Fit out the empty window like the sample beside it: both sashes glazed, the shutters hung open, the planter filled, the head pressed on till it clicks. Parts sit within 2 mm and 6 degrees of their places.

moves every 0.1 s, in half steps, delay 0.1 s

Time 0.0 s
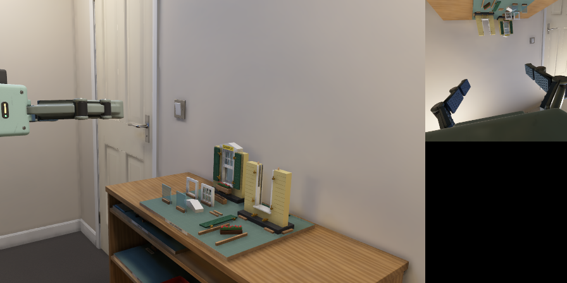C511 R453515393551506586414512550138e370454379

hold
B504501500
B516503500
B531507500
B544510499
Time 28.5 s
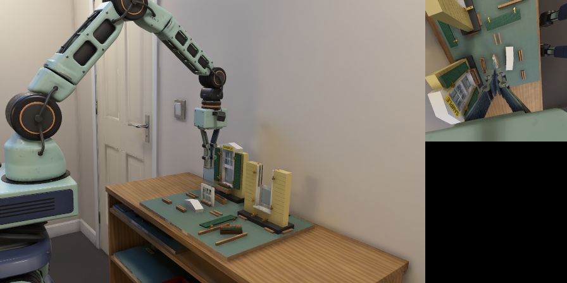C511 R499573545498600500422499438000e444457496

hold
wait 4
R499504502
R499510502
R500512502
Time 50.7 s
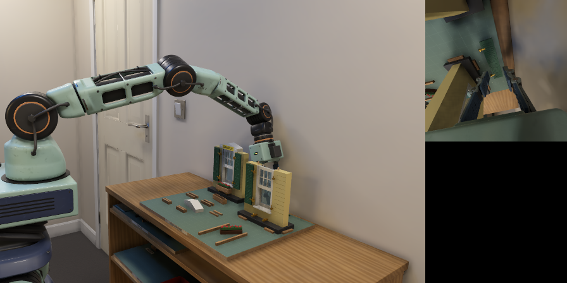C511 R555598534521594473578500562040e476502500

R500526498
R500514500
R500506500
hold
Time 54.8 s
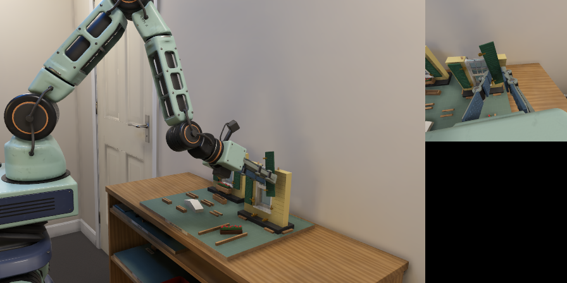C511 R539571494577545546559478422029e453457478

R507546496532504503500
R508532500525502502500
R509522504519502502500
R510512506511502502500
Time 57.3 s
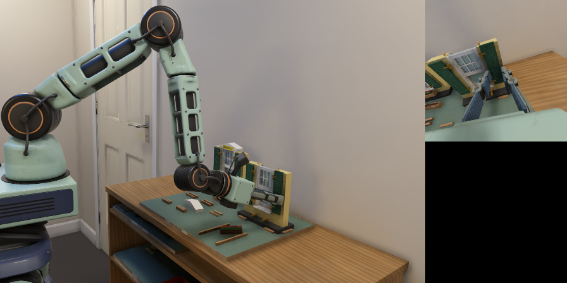C511 R545584495577534553557500418029e472476473

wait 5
R500502498
hold
hold
R500502500500500500511
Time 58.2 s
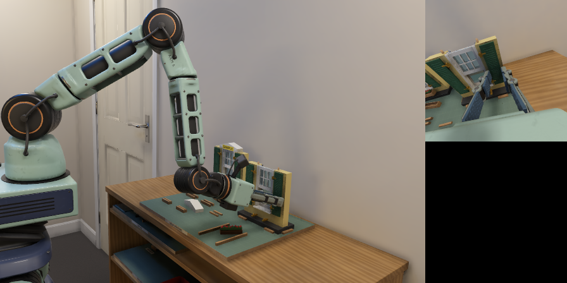C511 R545585495577534554557500418029e472477473

hold
R500500500
hold
hold
hold
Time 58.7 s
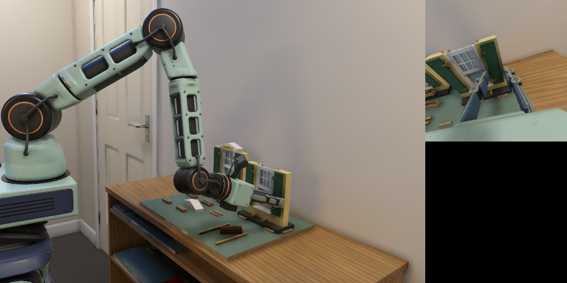C511 R545585495577534554557500418040e473477473

R487490489496500501534
R474482479486498503500
R473480482465500506500
R479488489442504508500
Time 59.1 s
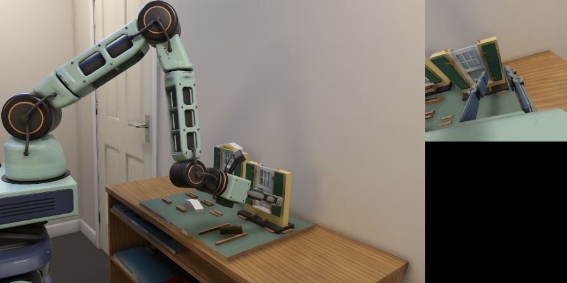C511 R542583492576539551557494418053e470474473

R478490493428506509500
R477492491423506512500e398440588
R475492490421504515500
R472492494425500520500e409474584
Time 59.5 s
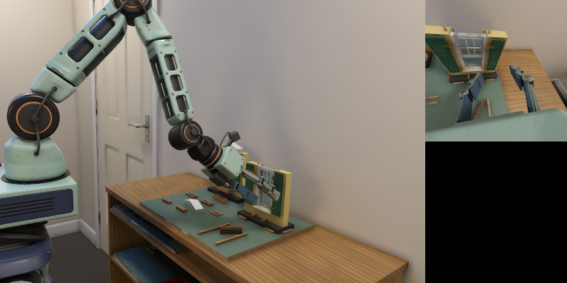C511 R536581490572567516558454433074e446457492

R466494496431488529500e429482556
R460500495438478540500e457486525
R461508493451470545500e496484468
R462514495465464550500e529484423
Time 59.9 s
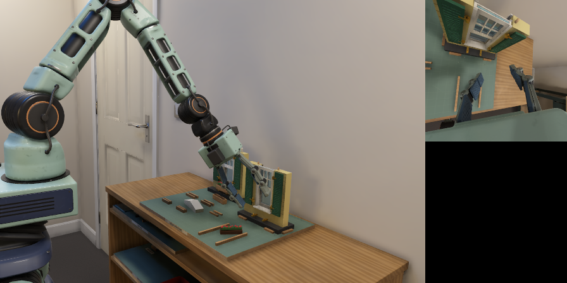C511 R528581489555583492576447463074e437454499

R470514493488466542500e540488402
R479512497508472533500e540494400
R484512500519476528500e539502406
R485514499524476529500e541508412
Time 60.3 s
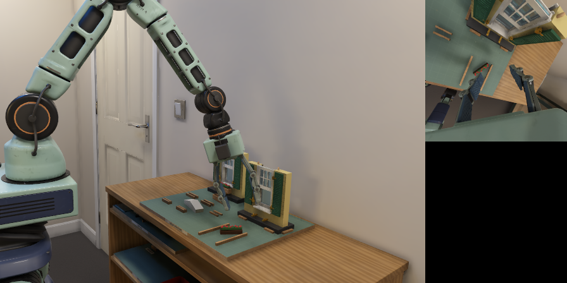C511 R522584488528596499595473488074e445451477

R485520499532474529500e548520408
R484522502540472529500e554534401
R488518503539472526500e550542410
R494514501531476519500
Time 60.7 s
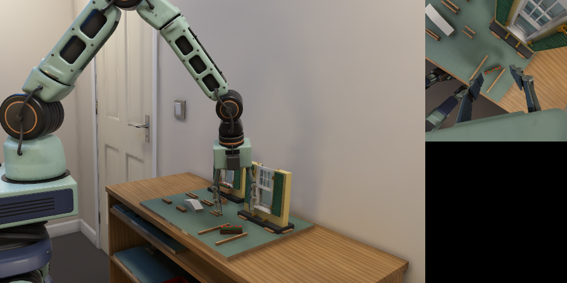C511 R518587489507597524600493502074e453455462

R496514501519484512500
R498514500
R500512500
hold
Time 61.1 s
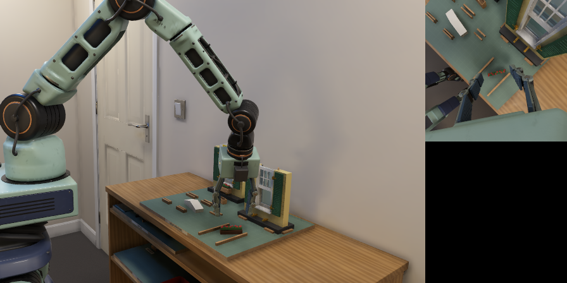C511 R518590489497593535599499512074e459462452

hold
hold
hold
R499516502500500502500
R495530505
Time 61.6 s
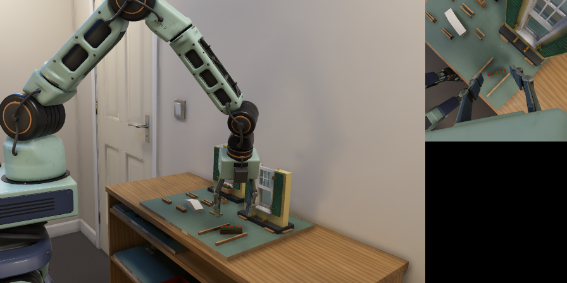C511 R518590489497594535599499511074e460462452

R497538503500498502500
R498538500
R500530500
R500520500
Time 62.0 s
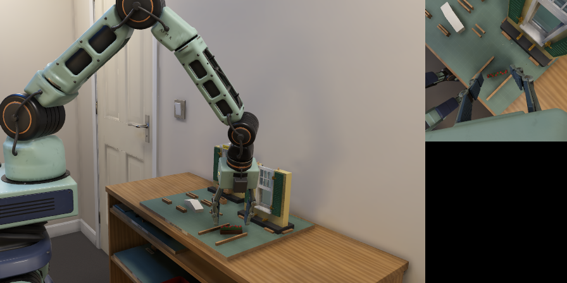C511 R517599489495593536599501512074e465468451

hold
R500502500
R500500500500500500483
hold
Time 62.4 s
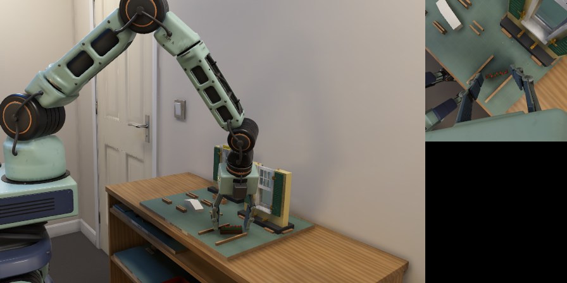C511 R517600489495593536599501512074e465468451

hold
hold
hold
hold
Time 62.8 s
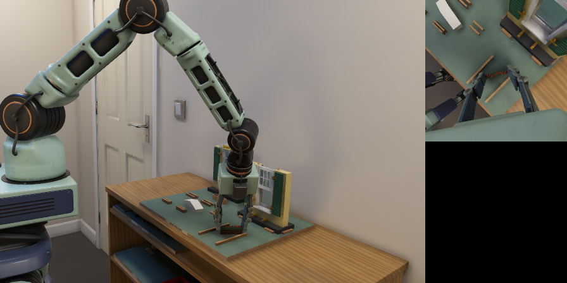C511 R517600489495593536599501512059e465468451

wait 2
R499484504500504498500
R498468511499510496500
R493462539496522493500
R488464569498536490500
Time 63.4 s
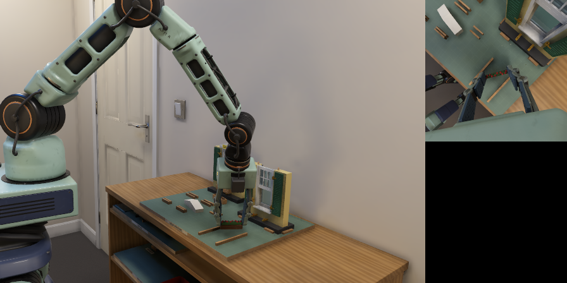C511 R516595493501594535600498504059e461463454

R482464597501550487500
R480466612503558489500
R478476621506564492500
R481488620508564498500
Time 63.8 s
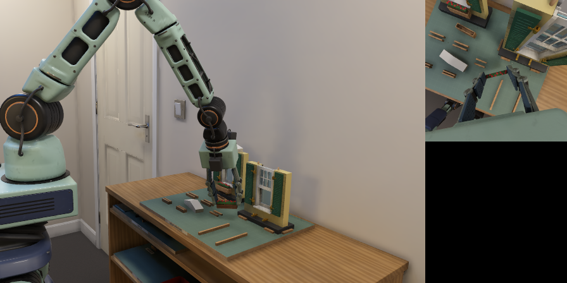C511 R512589516522592531592490462059e450454471

R484500613507558504500e466500615
R488510612506552507500e469514619
R490516603504546509500e466524617
R492514588504536507500e464528605
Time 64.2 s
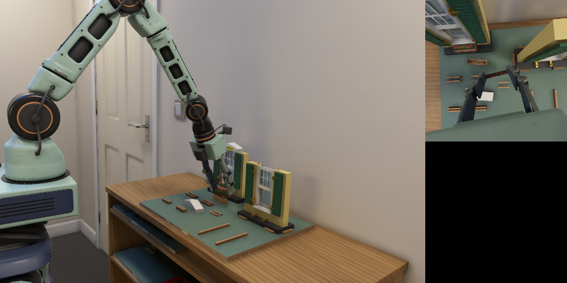C511 R510590537529592525572495431059e444455490

R493510572503528505500e469526584
R495508557501522504500e474524564
R498508542500518502500e480520546
R497510530502516501500e484518535
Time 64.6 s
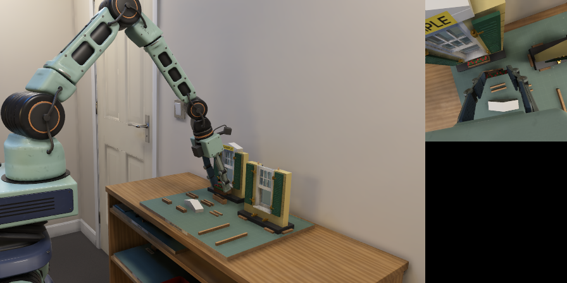C511 R509592552530593519555499417059e437461511

R498510517504512501500
R499512506502504500500
R500508502
hold
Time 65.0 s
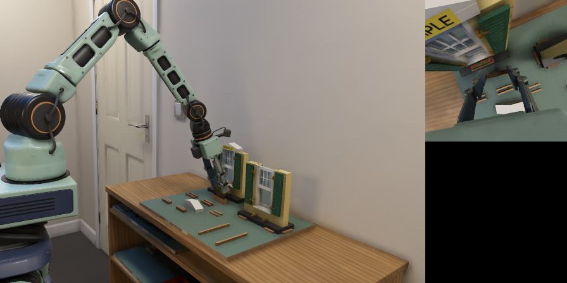C511 R509594554531593519551500414059e436463514

R500500500
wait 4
R500502498
R501504496499498502500
R503508495
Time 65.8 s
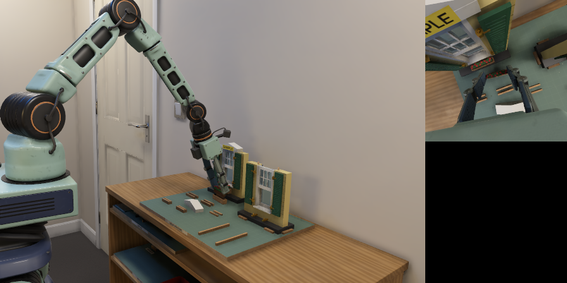C511 R508595554531593519551500414059e437464514

R503510497
R500512498500498500500
R498512499
R500512498
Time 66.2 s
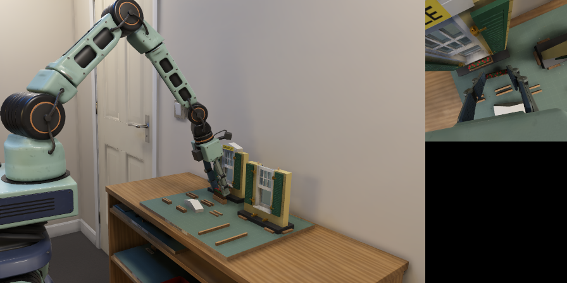C511 R509597554530594519553500415059e438464514

R500512500
R500510502
hold
hold
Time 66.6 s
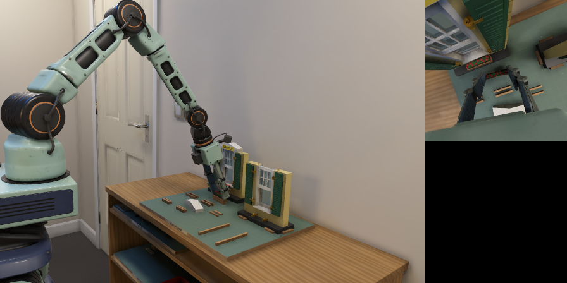C511 R509599553530594519553500415059e440466514

R500502500500500500521
hold
hold
R500500500
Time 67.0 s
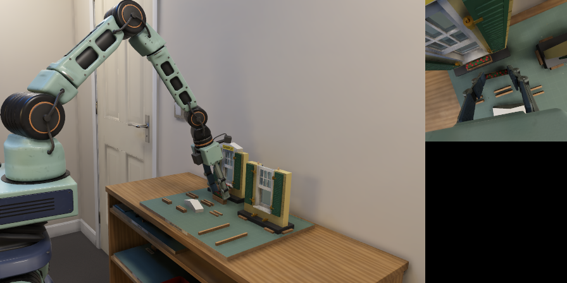C511 R509599553530594519553500415066e440466514

hold
hold
R498502500
R495508497501500498500
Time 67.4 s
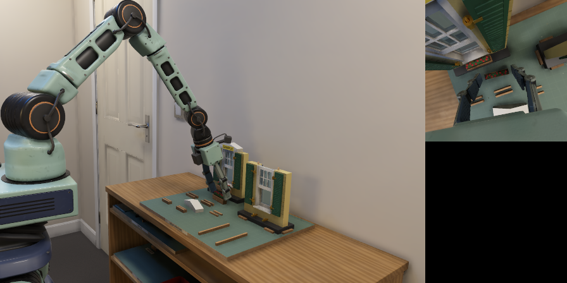C511 R509599553530594519553500415081e440466514

R490516494504500493500
R490518494504500493500
R492516494504500493500
hold
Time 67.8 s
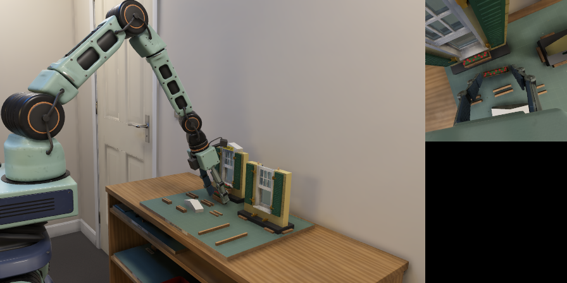C511 R507603552535591521553500415081e442466512

R498502499
hold
R500500500500500500482
hold
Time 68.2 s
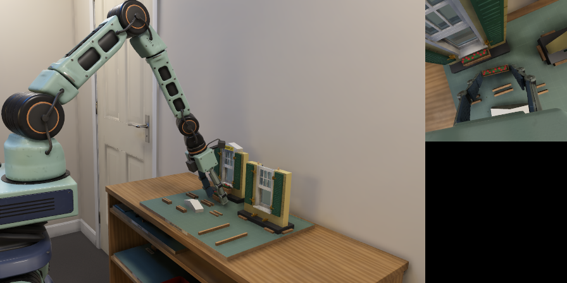C511 R507603552535591522553500415081e443466511

hold
hold
hold
hold
R500500500500500500494
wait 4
R501484496
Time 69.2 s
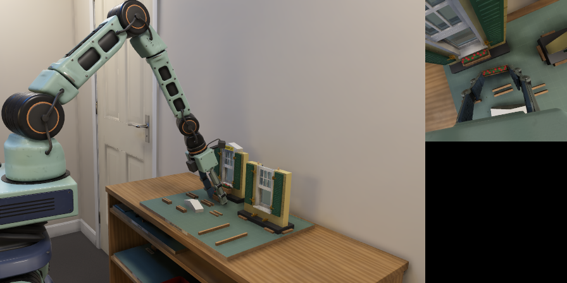C511 R507603552535591522553500415067e443466511

R503470487
R509466459500498500500
R518470428500494500500
R523472400500492502500
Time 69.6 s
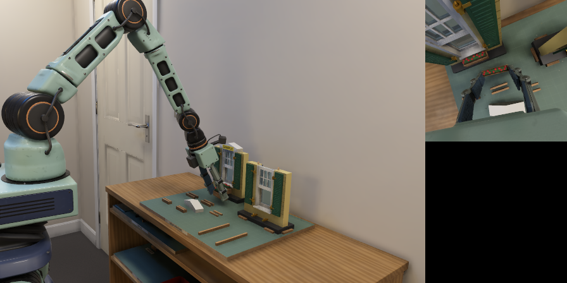C511 R508598546535591522554500416067e443460502

R528472384500494502500
R535480382500494500500
R547490386500494500500
R557500404500494502500
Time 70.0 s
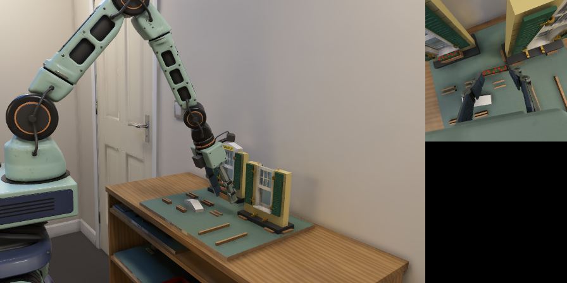C511 R515592522534591524558500419067e451456477

R563508421500496500500
R558512443500498500500
R548512462500498498500
R537508475
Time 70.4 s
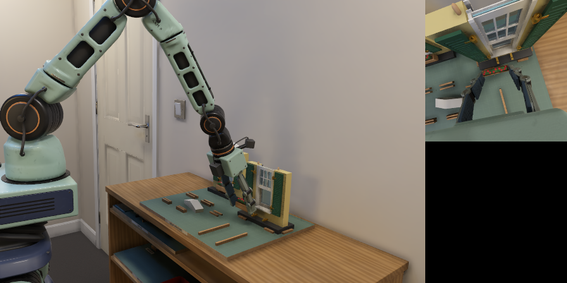C511 R527594506532591526561501421067e458460465

R529506485
R521504495500500500500
R513504503
R507502504
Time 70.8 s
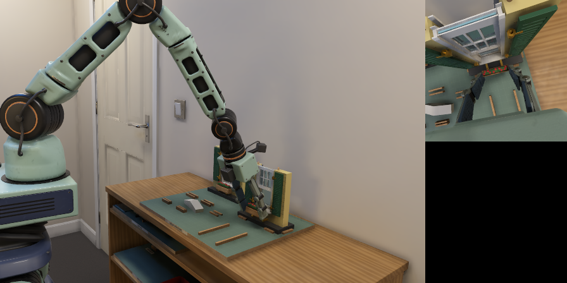C511 R533595504533591526561500421067e461462464

hold
R500500500
hold
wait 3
R501500504
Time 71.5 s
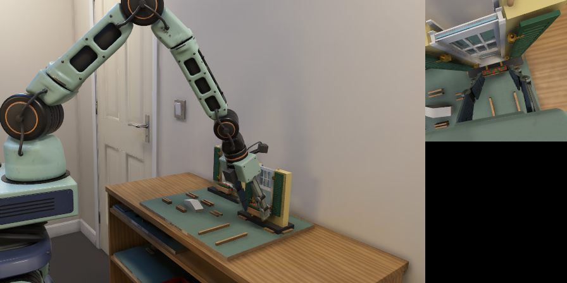C511 R534596504533591526561500421067e461463465

R504500507500498500500
R506502509
R508502506
R505504505
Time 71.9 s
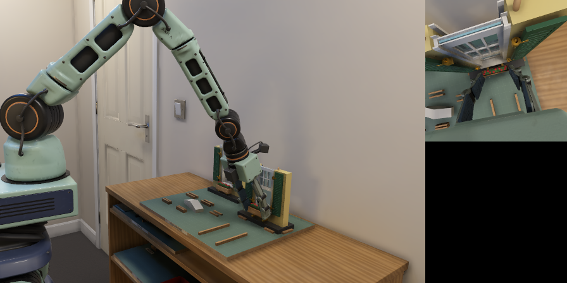C511 R535596506532591526562500422067e462464465

R503508503
R500510502
R500512500
R500508500
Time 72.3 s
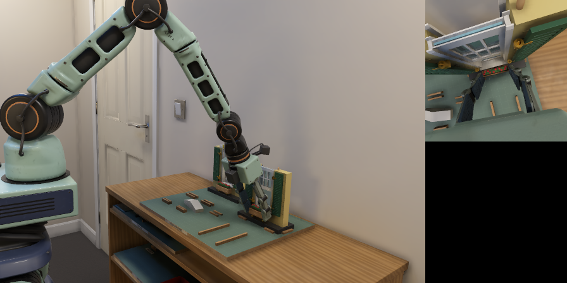C511 R535597506532591526562500422067e463465466

R500504500
hold
hold
R500502500500500500512
hold
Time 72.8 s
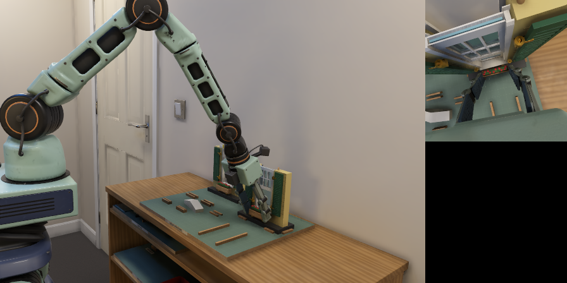C511 R535598506533591526562500422067e464465466

hold
hold
hold
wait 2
R487488489498500500463
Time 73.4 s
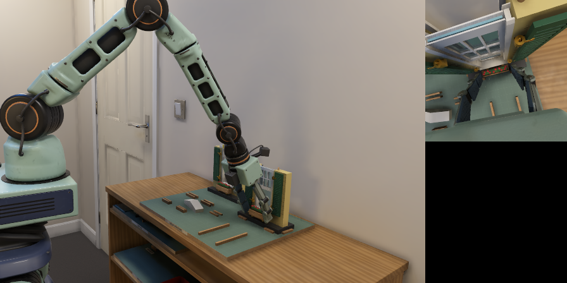C511 R535598506533591526562500422080e464465466

R471474482496496501500
R453464493489480498500
R437464511479460497500
R421462529472446496500
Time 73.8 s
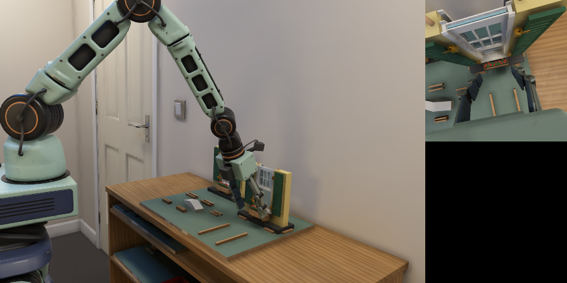C511 R530594504532592525567497426080e458460465

R407460543468438497500e430454558
R408468555469434499500e436464561
R415480566470432505500
R420496571470432511500
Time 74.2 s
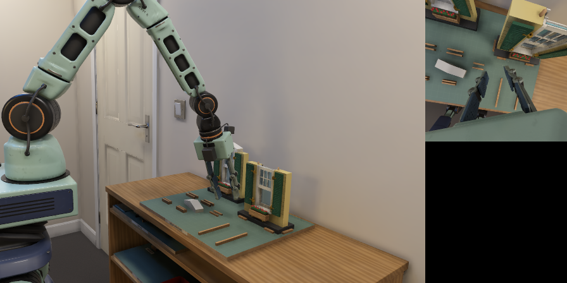C511 R508585514523596516594482471043e442450478

R426508576472434513500
R439518570477444514500
R453522561483454514500
R466522547489462513500
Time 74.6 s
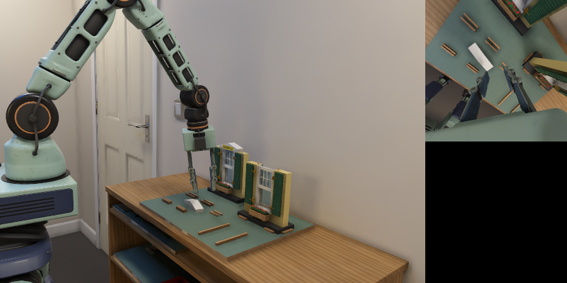C511 R495586528510599506598489515043e442452486

R474520537492470510500
R482516527494474508500
R486514520496478507500
R494514510499488504500
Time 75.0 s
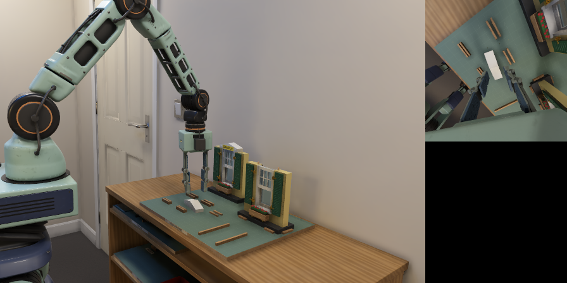C511 R489591537501600499591499541043e448458493

R499512502
hold
R502502500
hold
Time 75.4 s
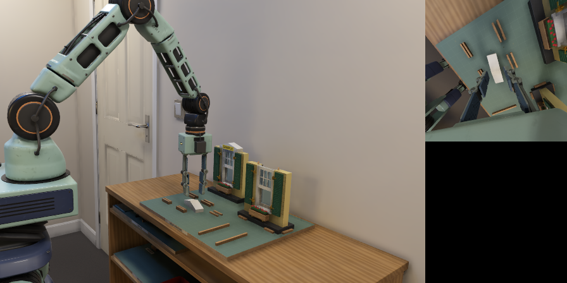C511 R488593538500600499590501544043e449459493

hold
hold
R499516496
R499532494
R499540496
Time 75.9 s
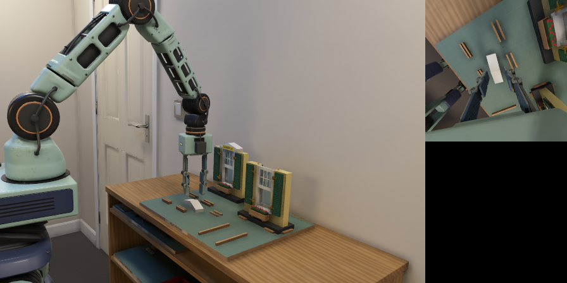C511 R488594537500600499590500544043e450460493

R498536500
R498528500502500500500
R500520498
R501510498
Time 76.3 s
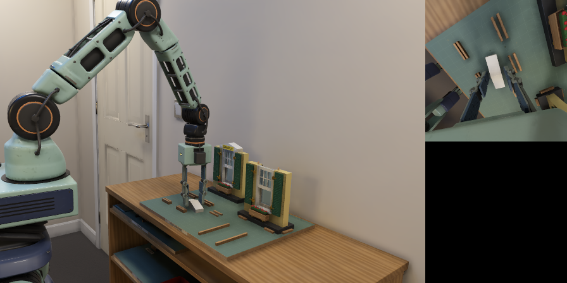C511 R488602537500600500590500544042e453464496

hold
hold
R500500500500500500460
R500500500500500500460
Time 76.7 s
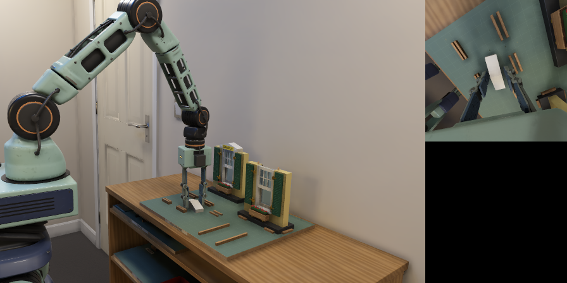C511 R488603537500600500590500544042e453464496

R500500500500500500461
hold
hold
hold
